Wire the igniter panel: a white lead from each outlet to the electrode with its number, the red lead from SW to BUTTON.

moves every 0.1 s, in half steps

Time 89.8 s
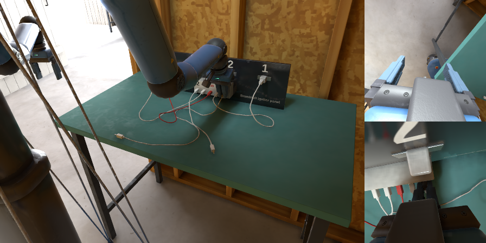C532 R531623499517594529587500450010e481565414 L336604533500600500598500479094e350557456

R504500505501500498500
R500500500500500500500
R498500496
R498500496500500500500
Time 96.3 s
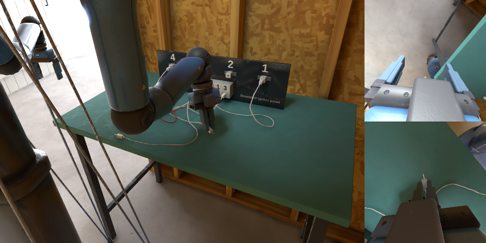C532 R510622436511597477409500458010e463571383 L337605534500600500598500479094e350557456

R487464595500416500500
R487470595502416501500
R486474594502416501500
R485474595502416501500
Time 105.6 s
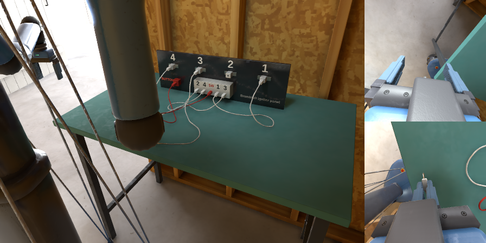C532 R437625453472594520560500580010e470568363 L337605534500600500598500479094e350557456

R598450541500544500500
R610456547501552498500
R618462550499556497500
R620468551498556499500
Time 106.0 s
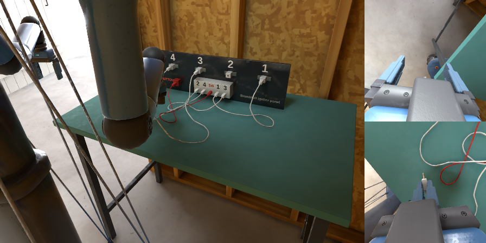C532 R461615463482594529586501552010e463569366 L337605534500600500598500479094e350557456

R622472552498556499500
R623474550499556497500
R624474549499558497500
R624476549501558498500
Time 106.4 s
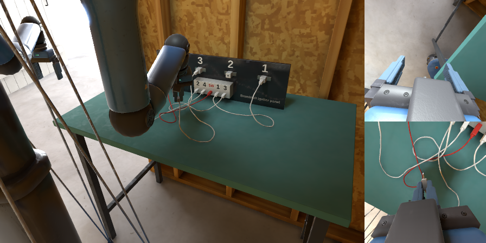C532 R484610473494594533599501517010e462571380 L337605534500600500598500479094e350557456

R623478550501556498500
R622476552500556500500
R620478554498554499500
R618480554499550497500
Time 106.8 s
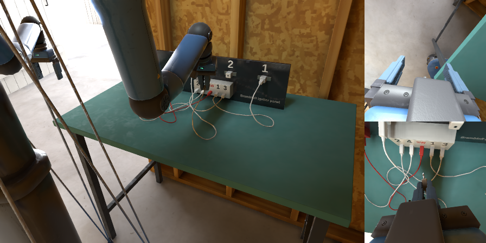C532 R514605486509594532596500471010e470570397 L337605534500600500598500479094e350557456

R604484552501544498500
R585488549500534500500
R557492538500520500500
R531496525501510498500
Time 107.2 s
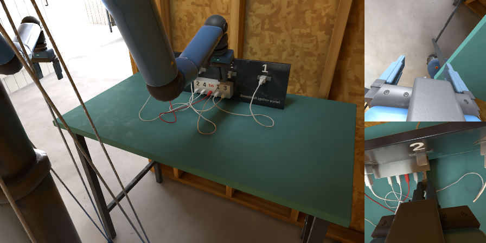C532 R530603496516594529587501451010e480566411 L337605534500600500598500479094e350557456

R513498513
R504498505
hold
hold
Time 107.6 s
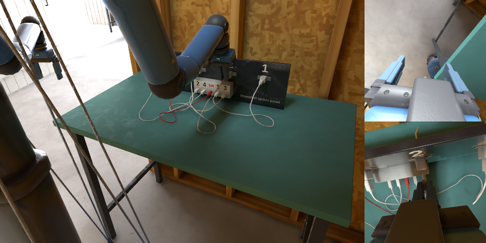C532 R531603497517594529587500450010e481565413 L337605534500600500598500479094e350557456

R501500503
R503500507
R505500511
R505500511
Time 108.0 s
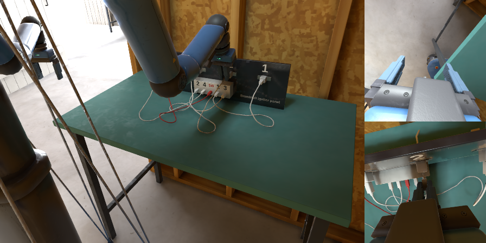C532 R532603499517594529587500450010e482565414 L337605534500600500598500479094e350557456

R507498512
R509500516501500498500
R513500520
R513502520503500499500
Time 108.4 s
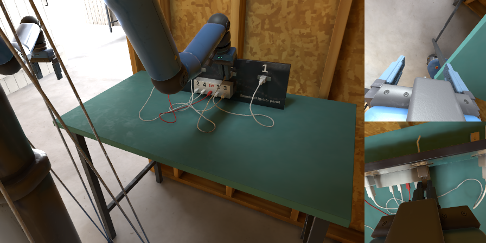C532 R533603500517594529587500450010e483564416 L336605534500600500598500479094e350557456

R513502523504500498500
R515502524
R513502523
R514502522
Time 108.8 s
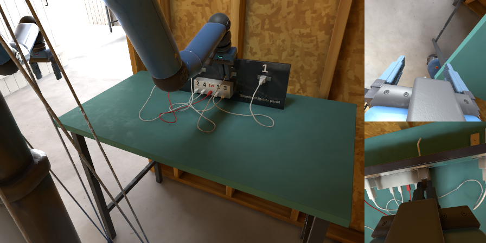C532 R534603501517594529587500450010e484563418 L336604533500600500598500479094e350557456

R510502514
R504500505503500499500
R500500500500500500500
R497500498500500500500
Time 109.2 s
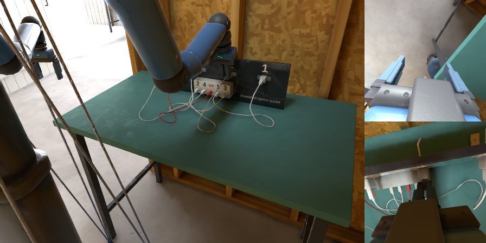C532 R534603501517594529587500450010e483563417 L337605534500600500598500479094e350557456

hold
R498500499
hold
hold
R498500499499500502511
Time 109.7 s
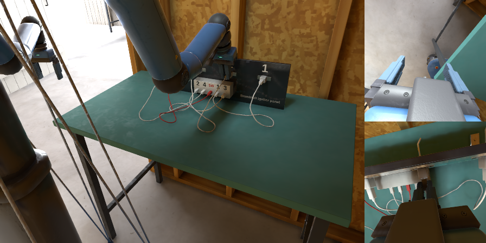C532 R534603502517594529586500450010e483564417 L337605534500600500598500479094e350557456

hold
hold
hold
hold
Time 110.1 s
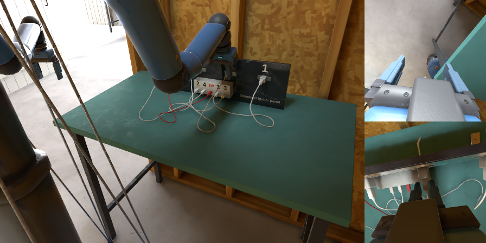C532 R533603501517594529586500450021e483563417 L337605534500600500598500479094e350557456

hold
hold
R501500498
hold
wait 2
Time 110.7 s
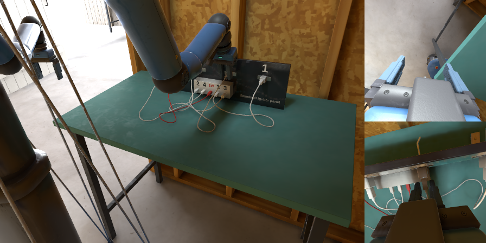C532 R533603501517594529586500450021e483563417 L337605534500600500598500479094e350557456

R494488494501500498538
R487476487
R471466468
R451462451503500499500
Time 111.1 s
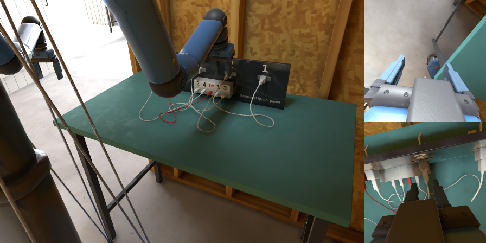C532 R529598496518594530586500450044e481565414 L337605534500600500598500479094e350557456

R432470436504500498500
R422480426504500498500
R417488423504500498500
R418496424504500498500
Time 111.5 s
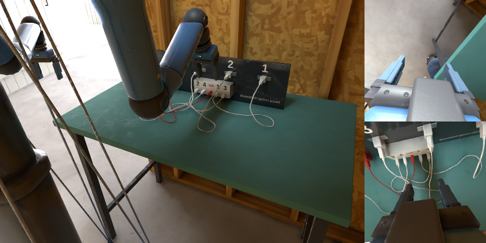C532 R512593480520592533586500450059e470570397 L337605534500600500598500479094e350557456

R429500434504500498500
R440502446
R456502461
R473502475502500501500
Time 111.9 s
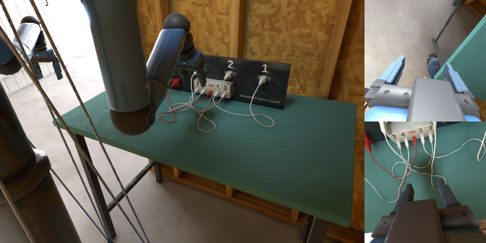C532 R501594470520592534586500450059e463571381 L337605534500600500598500479094e350557456

R486502488
hold
hold
hold
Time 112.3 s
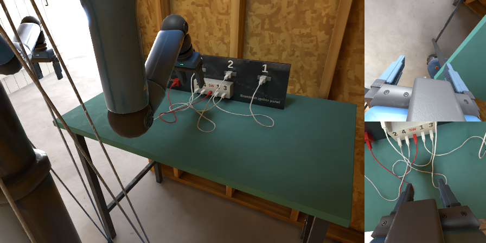C532 R499594468520591535586500450059e462571378 L337605534500600500598500479094e350557456

hold
hold
hold
hold
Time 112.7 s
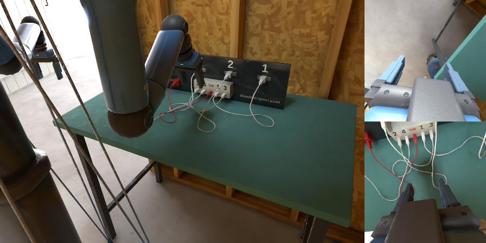C532 R499594468520592535586500450059e462571379 L337605534500600500598500479094e350557456

hold
hold
hold
hold
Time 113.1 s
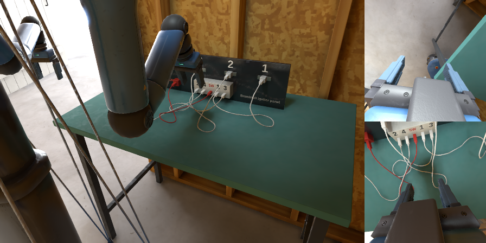C532 R499594468520592535586500450059e462571379 L337605534500600500598500479094e350557456

done
